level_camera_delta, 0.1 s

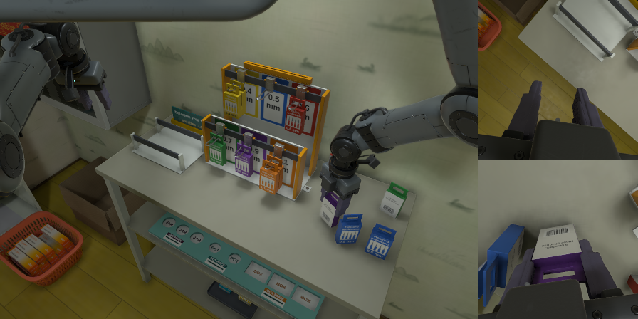R 249 677 601, 0 100 0, -46 0 89, 51. L -366 431 729, 1 94 34, 100 0 -2, 40. Base. Camera 753, -1 65 76, 100 1 0

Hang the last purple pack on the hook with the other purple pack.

R482474503497517500499 L500500500 B500500500
